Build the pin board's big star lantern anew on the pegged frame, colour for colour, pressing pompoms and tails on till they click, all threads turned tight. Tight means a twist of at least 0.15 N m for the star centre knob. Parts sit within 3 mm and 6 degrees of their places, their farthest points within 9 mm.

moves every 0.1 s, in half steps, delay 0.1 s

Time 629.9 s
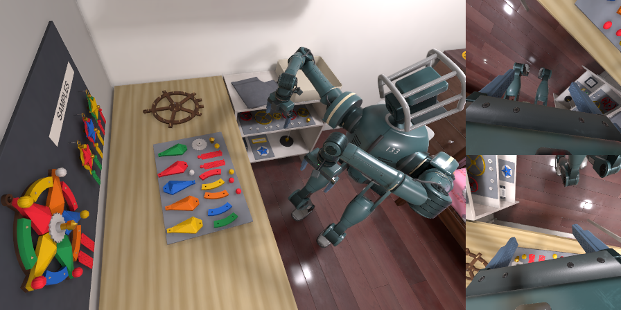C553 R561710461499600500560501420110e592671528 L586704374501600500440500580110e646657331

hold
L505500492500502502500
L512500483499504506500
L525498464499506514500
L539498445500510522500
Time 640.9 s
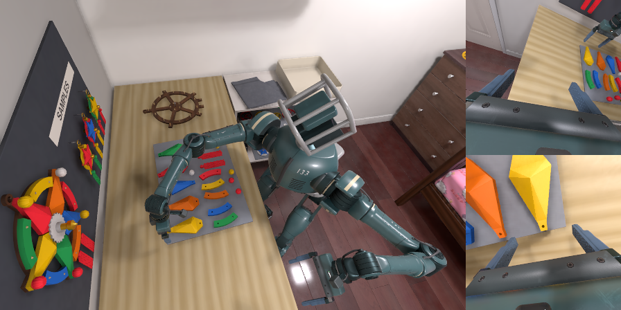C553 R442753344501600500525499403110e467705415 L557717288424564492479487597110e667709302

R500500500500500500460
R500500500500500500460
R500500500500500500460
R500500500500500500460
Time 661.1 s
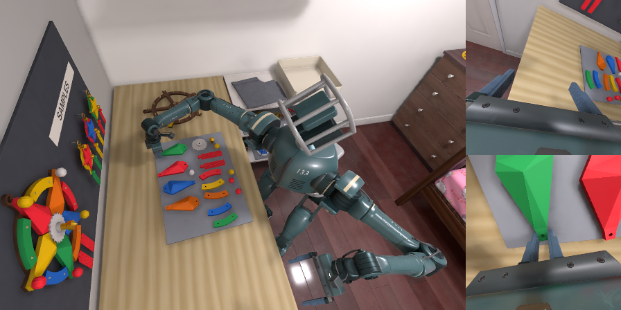C553 R416763443500600500537500407018e475709490 L557717288424564492479487597110e667709302

R500450500
R500446500500500498500
R500454500
R500468498
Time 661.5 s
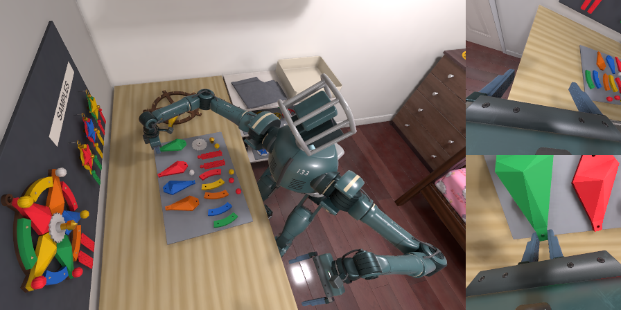C553 R416753443500600500537499407018e475708490 L557717288424564492479487597110e667709302

R500482500500510500500
R498492500500530500500
R500498500500556500500
R500500500500578500500
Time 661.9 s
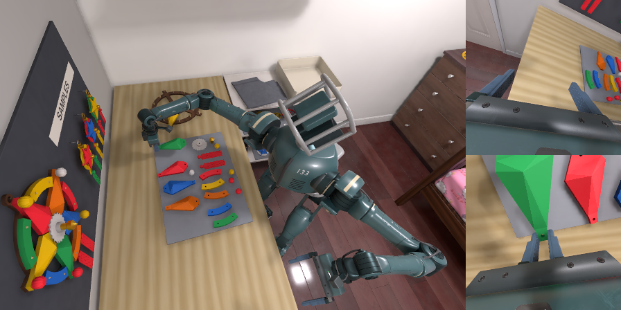C553 R416749443500600499524499403018e475707489 L557717288424564492479487597110e667709302

R500500500502594500500
R500500500502600500500
R500500500500600500500
R500500500500600500500
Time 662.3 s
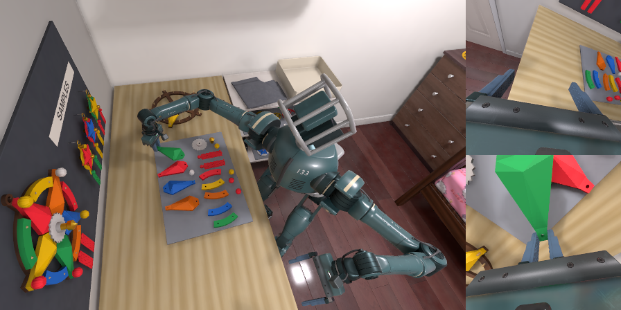C553 R416749443500600500459500409018e474707489 L557717288424564492479487597110e667709302

R500500500500600500500e500496498
R500500500502600500500
R500500500500600500500
R500502500500600500500
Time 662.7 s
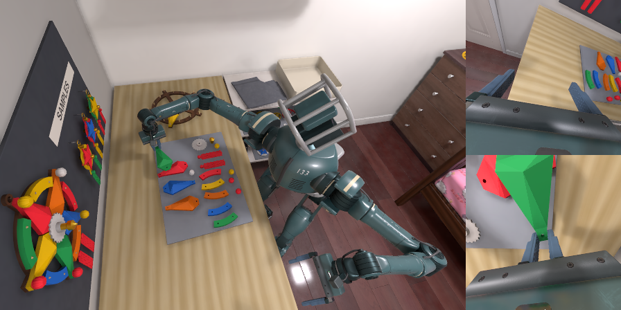C553 R416749443500600500409500458018e475707489 L557717288424564492479487597110e667709302

R500500500500600500500
R500500500502600500500
R500500500502590500500
R500500500500570500500
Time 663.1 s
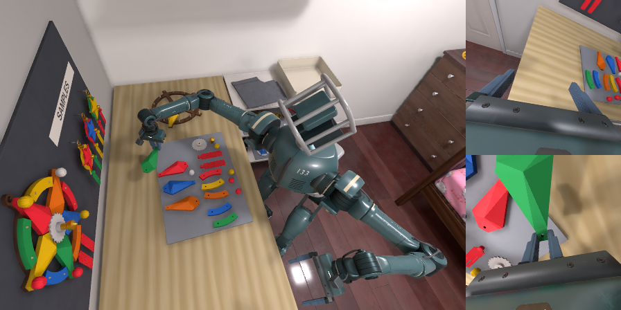C553 R416749443500600500404500527018e475707489 L557717288424564492479487597110e667709302

R504500504500548500500
R509500513500528500500
R518500528500518500500
R526498543500522500500
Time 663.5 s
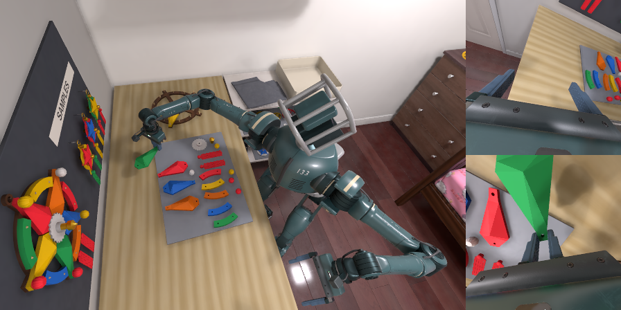C553 R417749445500600500417500555018e475708490 L557717288424564492479487597110e667709302

R535500559500530500500
R542500568500536500500
R547500575500538498500
R549500577500538498500e560514552 Le500498500
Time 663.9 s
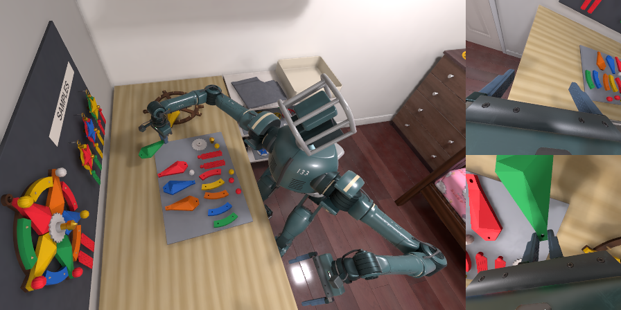C553 R424749457500600500431500573018e483709499 L557717288424564492479487597110e667709302

R547500577500538498500e562520548
R547500575500538500500
R547500577500540500500
R547500577500540500500
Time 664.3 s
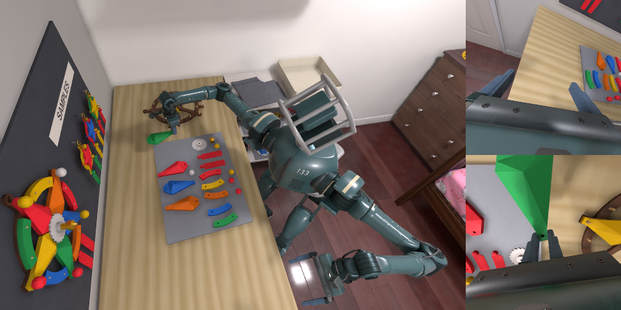C553 R434749473500600499454500589018e496712510 L557717288424564492479487597110e668709302

R547500577500538498500
R547500577500538498500e569486532
R547500579500540498500e574470531
R547498579502540500500e574466523
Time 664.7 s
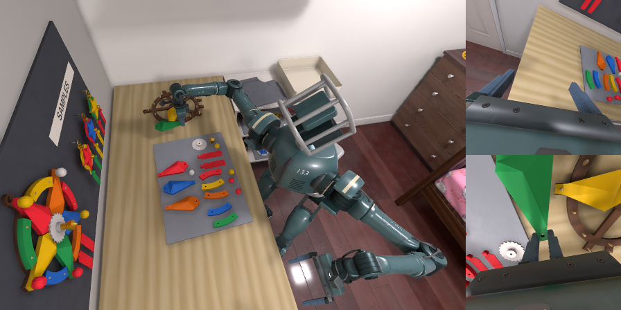C553 R444750490501600499481501598018e510713517 L557717288424564492479487597110e668709302

R545498576502538500500
R547498577502538500500e567478514
R547498579500540500500e563474510
R547498579500540500500e562484508
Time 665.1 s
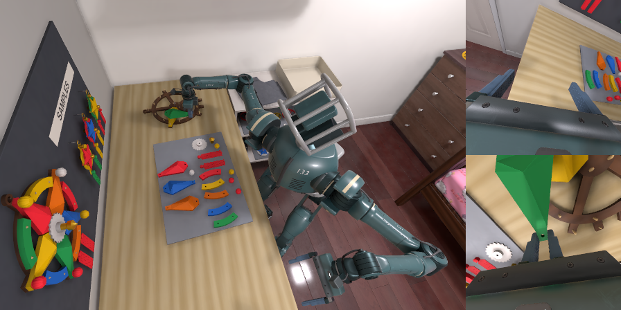C553 R453750506500600500509500600018e524707521 L557717288424564492479487597110e668709303

R544508570500536500500
R537524560502530500500
R526536543502522500500
R514534521
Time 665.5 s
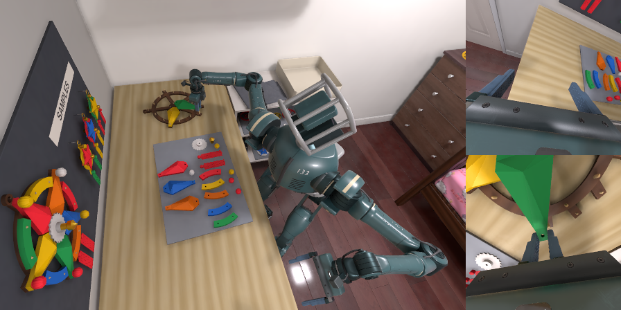C553 R462753519500600500533500594018e536705522 L557717288424564492479487597110e668709302

R505526507
hold
hold
hold
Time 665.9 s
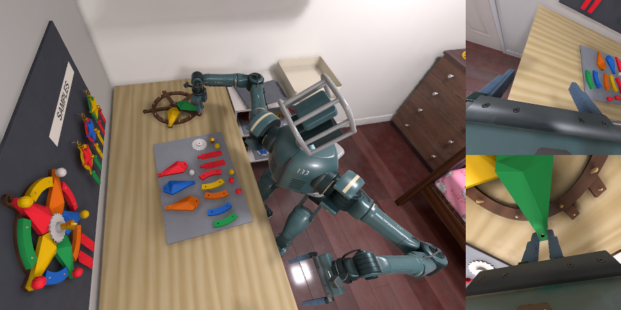C553 R463757521500600500535500594018e538706522 L557717288424564492479487597110e668709302

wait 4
R500502500
R500506500
R500508500
R500508500
R500506500500502500500
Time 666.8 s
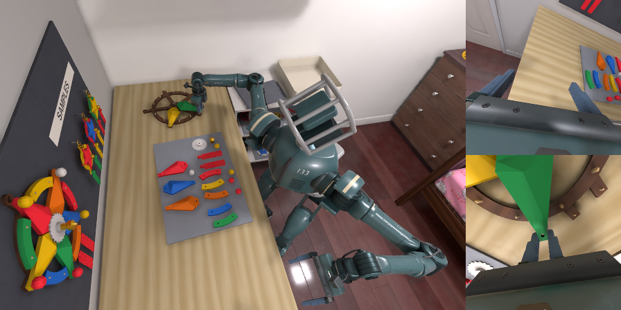C553 R463758521500600500535500594018e538706522 L557717288424564492479487597110e668709302

R502506502
R500508502
R500512500
R500512498
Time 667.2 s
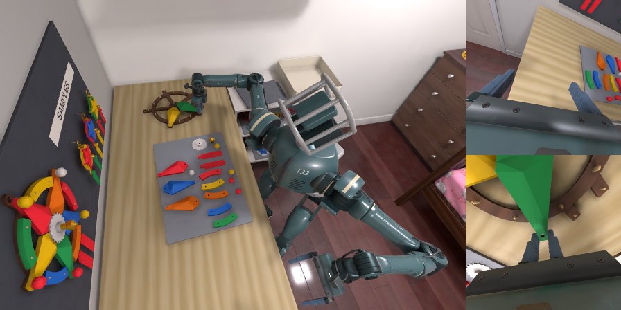C553 R463759521500600500536500593018e538706522 L557717288424564492479487597110e668709302

R500512500
R502514500
R502516500
R502516500e502510500
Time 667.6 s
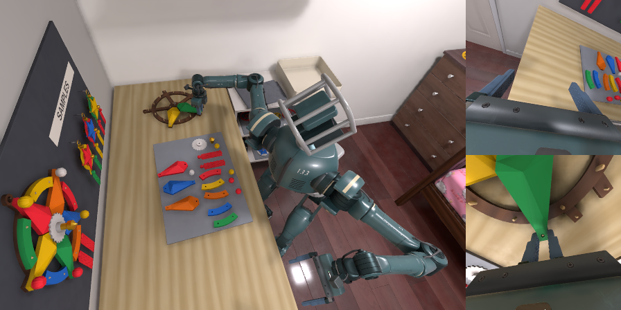C553 R463761521500600500536500593018e538707522 L557717287424564492479487597110e668709302

R500516500e500510500
R502514500e500506500
R502514500e498506502
Re500506498
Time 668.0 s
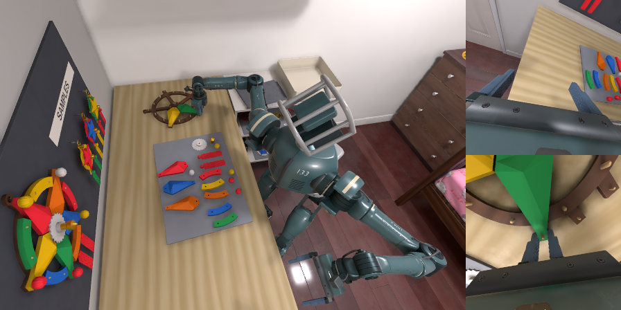C553 R463764521500600500536500593018e538708522 L557717287424564492479487597110e667710302

hold
R502506500
hold
hold
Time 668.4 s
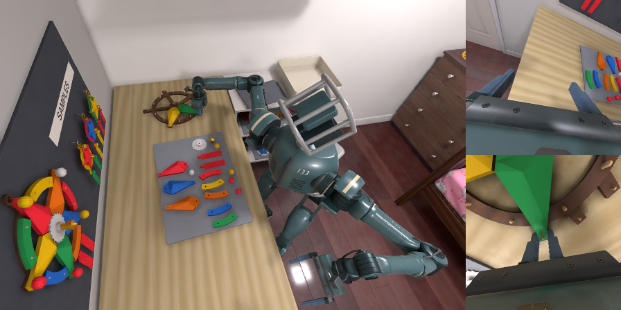C553 R463764521499600500536500593018e538709522 L557717287424564492479487597110e668709303

hold
R502504500500500498512
R502502500
R500500500
R498496498
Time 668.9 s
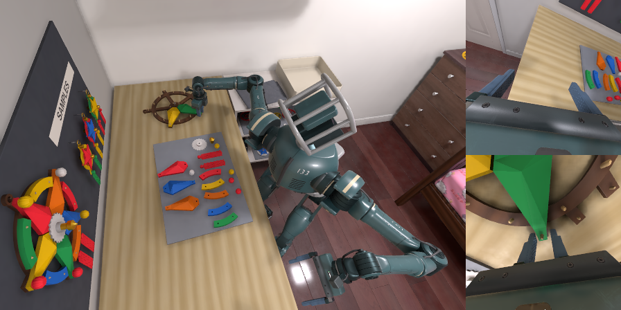C553 R463764521500600500536500593030e539709523 L557717288424564492479487597110e668709303

R500488498
R500476498
R500452498
R499432490
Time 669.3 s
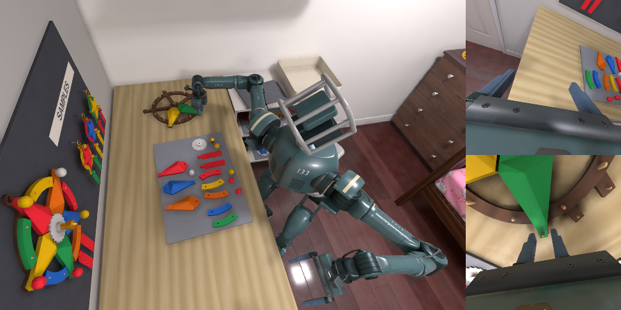C553 R463761521500600500536500593030e538708522 L557717288424564492479487597110e668709303

R502438456498500500500
R503458420498500500508e494494499
R505480396e486500499
R506492386500502500500e484504501
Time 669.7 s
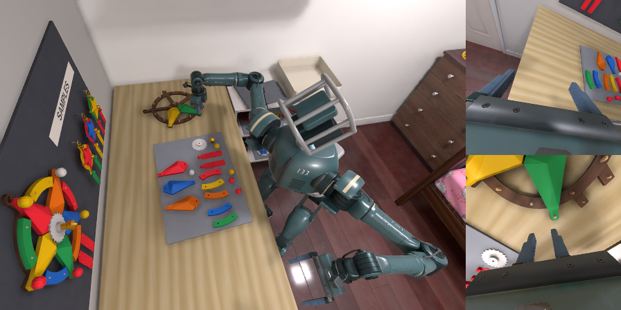C553 R464750510500600500536500593036e538704522 L557717288424564492479487597110e668709303

R509498382e474504500
R506500384
R506502384
R507500382498502498500
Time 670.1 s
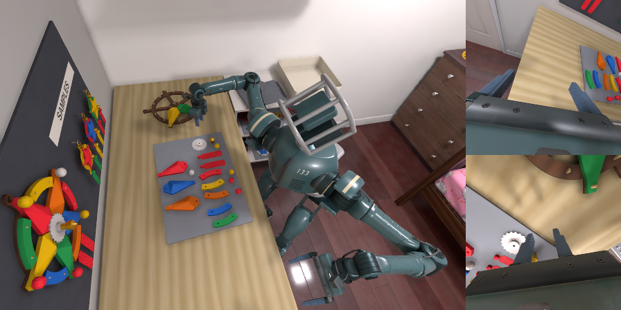C553 R465749486500600500537500593038e532704522 L557717288424564492479487597110e668709302

R509500382
R508500384498502500500e423504483
R508500384e414510476
R506498384498502500500e401510463
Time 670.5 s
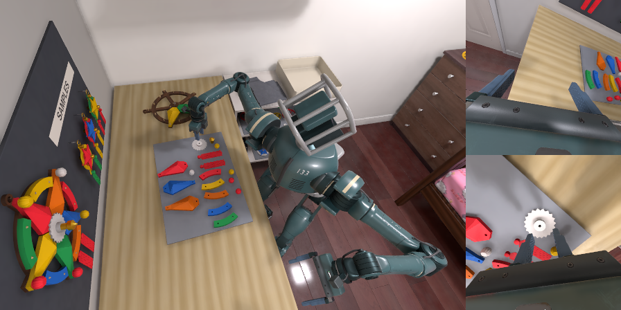C553 R467749462500600500538500593038e518704520 L557717288424564492479487597110e667709302

R508498384e396510452
R512500385500502498500
R520500385
R530500388500502500500
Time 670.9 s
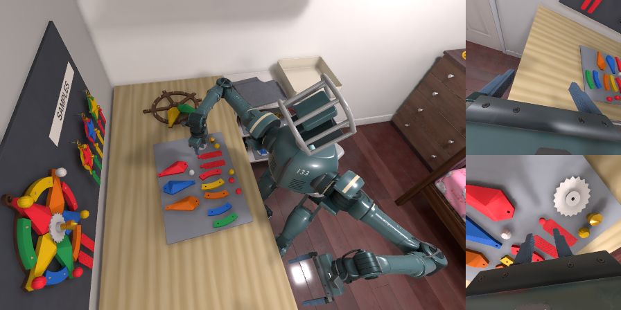C553 R470749438501600500539500592038e497706510 L557717288424564492479487597110e668709302

R542500393
R553500398500502500500
R567500406
R578500415e435508400
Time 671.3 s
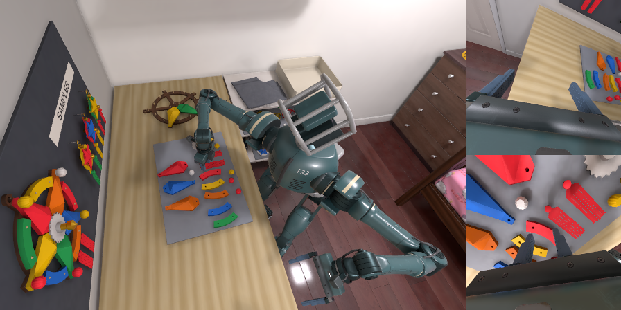C553 R479749417500600500540500592038e477710493 L557717288424564492479487597110e667709302

R587498424498502500500e445500393
R595498432
R600500439500502498500
R600500443
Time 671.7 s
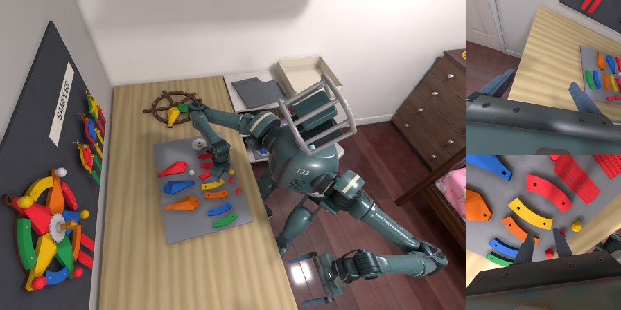C553 R498749401499600499540501591038e465711470 L557717288424564492479487597110e668709302

R591504450e483478380 Le500502500
R576510457500502500500e493474395
R549518472e498488434
R523522486
